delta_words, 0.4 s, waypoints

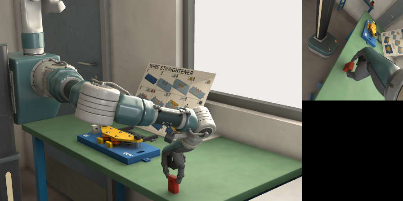R 59 551 1287, 0 100 0, -61 0 79, 21, tips 15 22 124, 15 72 125, 7 44 74, -10 40 66, -21 39 59. Base. Camera 602, 0 23 97, 100 2 0

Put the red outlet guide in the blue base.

R tipaway 0 close 20t500507500i500493500m500500500r500500500l500500500 B500500500
